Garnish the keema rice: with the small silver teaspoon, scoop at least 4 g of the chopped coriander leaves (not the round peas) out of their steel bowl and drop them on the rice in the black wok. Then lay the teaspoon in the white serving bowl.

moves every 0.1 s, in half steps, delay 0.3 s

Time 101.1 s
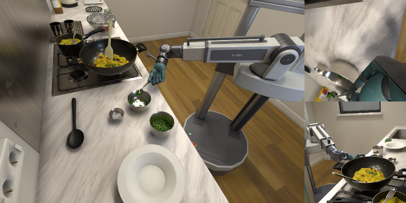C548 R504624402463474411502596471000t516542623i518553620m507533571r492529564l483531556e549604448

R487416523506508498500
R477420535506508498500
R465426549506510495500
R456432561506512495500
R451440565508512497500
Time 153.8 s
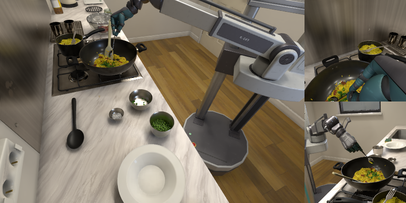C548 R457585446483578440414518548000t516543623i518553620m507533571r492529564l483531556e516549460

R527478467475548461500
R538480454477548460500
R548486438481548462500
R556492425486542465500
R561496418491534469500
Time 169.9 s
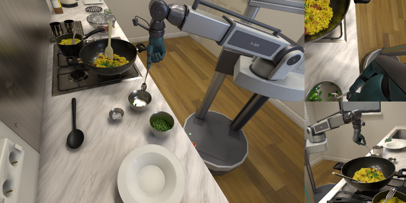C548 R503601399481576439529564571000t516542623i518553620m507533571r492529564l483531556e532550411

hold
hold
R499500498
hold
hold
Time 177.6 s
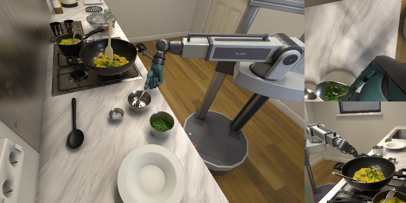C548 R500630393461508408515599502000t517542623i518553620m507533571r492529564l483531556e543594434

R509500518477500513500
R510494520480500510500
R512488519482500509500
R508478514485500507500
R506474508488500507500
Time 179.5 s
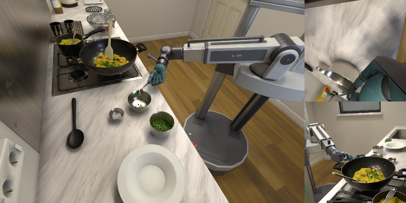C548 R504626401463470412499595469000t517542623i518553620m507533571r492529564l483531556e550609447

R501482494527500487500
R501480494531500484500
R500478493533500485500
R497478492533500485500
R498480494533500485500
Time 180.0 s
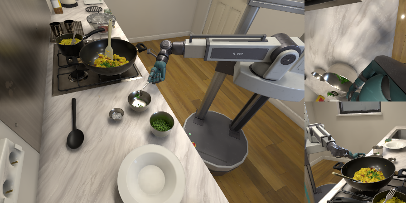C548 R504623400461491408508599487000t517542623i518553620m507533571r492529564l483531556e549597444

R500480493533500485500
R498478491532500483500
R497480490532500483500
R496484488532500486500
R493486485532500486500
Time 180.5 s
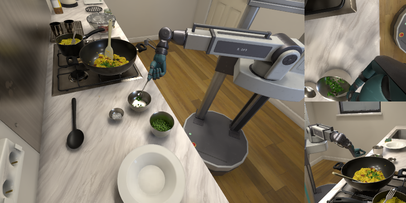C548 R503619399462523410521596516000t517542623i518553620m507533571r492529564l483531556e546583437

R491488482532500483500
R488492481532500483500
R489492483532500486500
R491494482529498488500
R492502483523496490500
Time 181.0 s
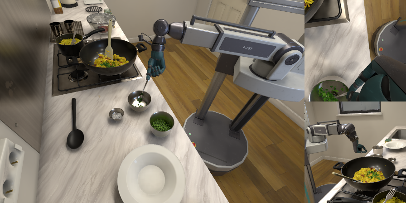C548 R502617397468555423535583544000t517542623i518553620m507533571r492529564l483531556e537570423

R492510486516494495500
R495514486512494499500
R495514481508494501500
R496510475501496502500
R498508471495498504500
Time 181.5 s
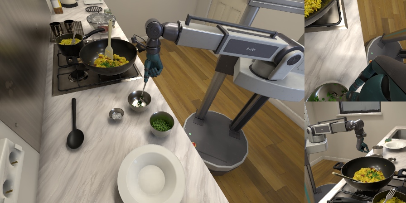C548 R500618393476573436540567563000t517542623i518553620m507533571r492529564l483531556e529566409

R498506471495496506500
R497502472495492506500
R499500476489492508500
R502502483483496511500
R506506495479502509500
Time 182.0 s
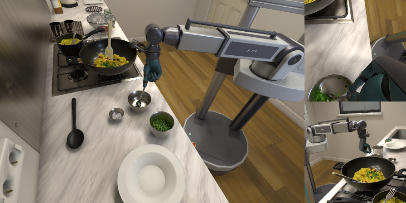C548 R499620387476572434535569563000t517542623i518553620m507533571r492529564l483531556e529568405

R509510506476506508500
R510512510475508507500
R511514512475506507500
R508514511478504507500
R507516510478502507500
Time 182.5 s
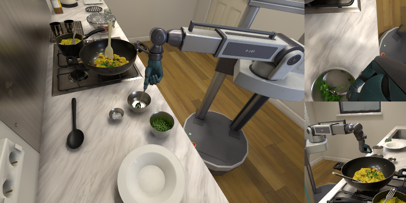C548 R500622385469554422529584547000t517542623i518553620m507533571r492529564l483531556e536573412

R507518510476502505500
R506516508476504505500
R507516510478504507500
R506516508477502510500
R506518508477502510500
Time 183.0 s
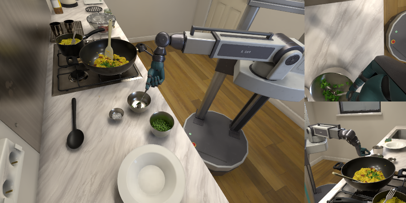C548 R502625388464534413525593526000t517542623i518553620m507533571r492529564l483531556e542582423

R505520506477500510500
R504520505476500511500
R504520505476500511500
R503516508476500511500
R503512510475500514500
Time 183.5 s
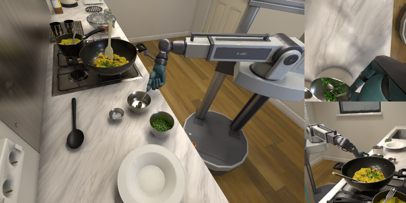C548 R503630390461510408516599503000t517542623i518553620m507533571r492529564l483531556e547595432

R502506516475500514500
R502500519478500511500
R501494522480500510500
R499488521482500509500
R496478518485500507500
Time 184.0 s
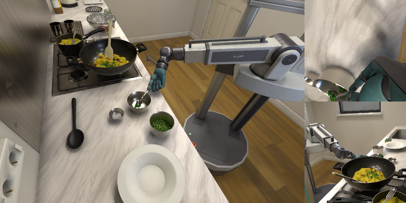C548 R504631395461484409505598481000t517542623i518553620m507533571r492529564l483531556e550607441

R496474511488498504500
R498482504
R500494500498500501500
hold
hold
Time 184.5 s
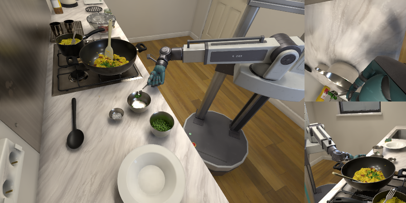C548 R503626399463471412500595469000t517542623i518553620m507533571r492529564l483531556e550609446

hold
hold
hold
hold
hold
hold
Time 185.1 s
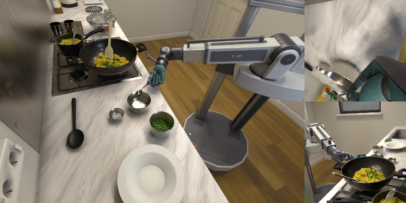C548 R503626399463470412499595468000t517542623i518553620m507533571r492529564l483531556e550609446

R498474501499502498500
R498450504498504497500
R499438506498506497500
R499434508496506495500
R494434515498506494500
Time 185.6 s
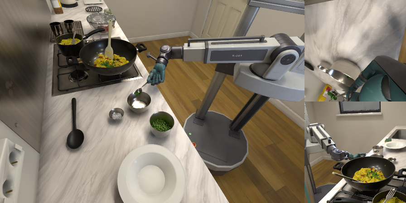C548 R503622400462470413500595468000t517542623i518553620m507533571r492529564l483531556e550607446

R487436523499508496500
R477438535500508497500
R469440549502510499500
R464442555503512498500
R462444556503512498500
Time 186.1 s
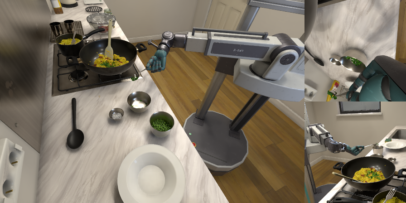C548 R500603406454472416502594467000t517542623i518553620m507533571r492529564l483531556e550589450

R456456558504510499500
R450470560506510498500
R447486566505510496500
R445496567505508496500
R447500568508508497500
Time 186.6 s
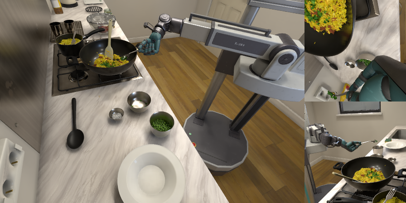C548 R489591421446476419501596471000t517542623i518553620m507533571r492529564l483531556e544578459

R448500567508508497500
R451502570505508496500
R452500572505508496500
R455500572509508496500
R456502571514508495500
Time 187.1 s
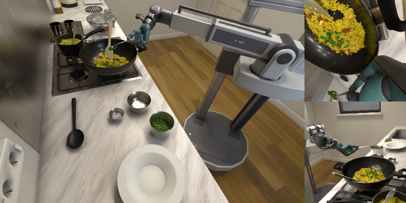C548 R473590443439483423503597476000t517542623i518553620m507533571r492529564l483531556e529573477

R456506561531504491500
R458508550552498488500
R464510532562490493500
R472508516565482503500
R480504503562472518500
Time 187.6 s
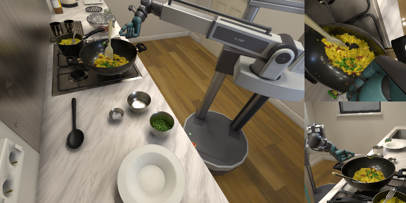C548 R461593461436501423508599494000t517542623i518553620m507533571r492529564l483531556e518568488

R488498497555464529500
R491498494549460535500
R491498494548458536500
R491498494548458536500
R492496493546458538500
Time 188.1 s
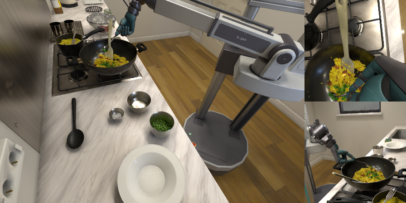C548 R455595465453539421483584551000t517542623i518553620m507533571r492529564l483531556e510558480

R494496492545458536500
R494496492545458536500
R494494492544456537500
R496494491542454536500i503479490
R497494490539452535500
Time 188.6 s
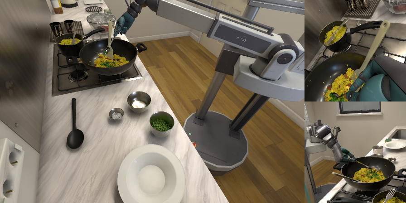C548 R453596464467558425440548564000t517542623i518553620m507533571r492529564l483531556e512559477

R499492488539452535500
R499492488541452537500
R499492488541450537500
R499494488539450535500
R499494488539452535500
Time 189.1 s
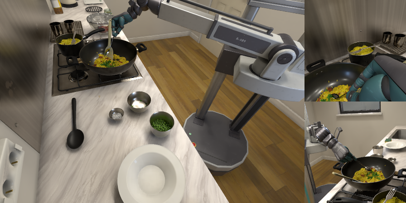C548 R452595462475577441406495533000t517542623i517553620m507533571r492529564l483531556e515563477

R500494490538452534500
R500494490536456531500
R501496492529466525500
R501498492521476517500
R501498494510486510500t504525487
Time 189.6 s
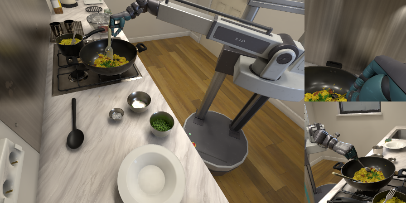C548 R451594461472586458408464486000t517542623i517553620m507533571r492529564l483531556e513565480

hold
hold
hold
hold
hold
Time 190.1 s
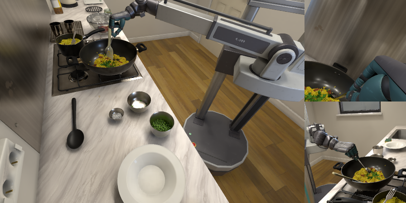C548 R451594460468588464416456467000t517542623i517553620m507533571r492529564l483531556e512565482

R503496498
hold
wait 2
R500496497493512490500
R500490497485524481500
R502486496479536476500
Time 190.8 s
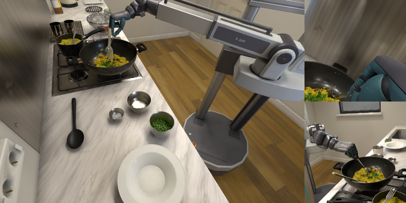C548 R451593460468588464416457467000t517542623i517553620m507533571r492529564l483531556e512565482

R500484497474544469500
R500484497472548466500
R502482496469550466500
R504482495469550466500t503525487
R505482494471550465500
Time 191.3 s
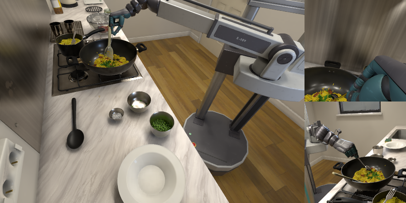C548 R451591460476587456403474501000t517542623i517553620m507533571r492529564l483531556e513561478

R510480487472550463500
R514480479471550462500
R519476473471550462500
R523476470472550463500
R525478466474550462500
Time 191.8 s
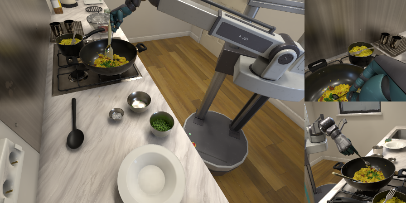C548 R453585457480578441417518552000t516542623i517553620m507533571r492529564l483531556e512549468

R526478462474548462500
R534480446475546464500
R545486430479542466500
R554494419485534471500
R556496412492526476500
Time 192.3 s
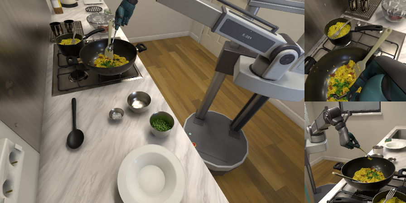C548 R460580447476570432461557572000t516542623i517553620m507533571r492529564l483531556e511537457

R558498408494520479500
R556500409495518481500
R556502409495518481500
R556504409495518481500
R557514414495518481500
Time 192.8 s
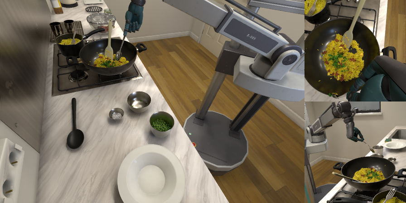C548 R475579425473570434494568573000t516542623i517553620m507533571r492529564l483531556e518534436

R556530422497514480500
R553548437498510481500
R547562449501506484500
R544568456501504484500
R541564461502504486500
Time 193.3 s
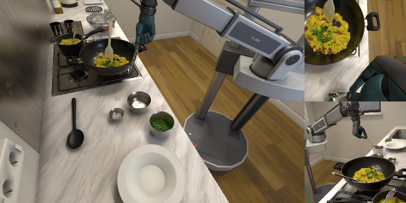C548 R491585405475573436518568571000t516542623i517553620m507533571r492529564l483531556e526538417

R533550470502504489500
R521536479501502492500
R512520486
hold
Rt502526487
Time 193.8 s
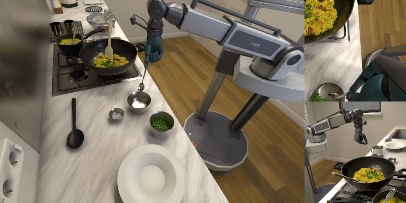C548 R500600397480576438528565571000t516542623i517553620m507533571r492529564l483531556e530549410

hold
hold
hold
hold
R499500498
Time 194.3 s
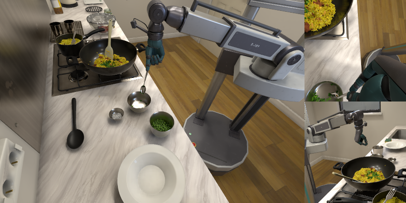C548 R501602396481576438528564571000t516542623i517553620m507533571r492529564l483531556e530551408

hold
hold
hold
R508516484504510495500
R514532472506518491500
R516536468504522489500
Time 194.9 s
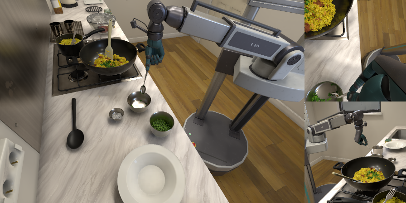C548 R501602396481576438528564571000t516542623i517553620m507533571r492529564l483531556e530551409

R517536469503520490500
R511530482504512495500
R506526491503506498500
R502526496
R500526497
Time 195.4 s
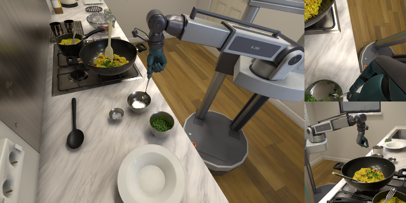C548 R504609390478580444543560568000t516542623i517553620m507533571r492529564l483531556e531557402

R496524495498498501500
R494522489495496504500
R488516484493492508500
R484510479490488510500
R481510479488486511500
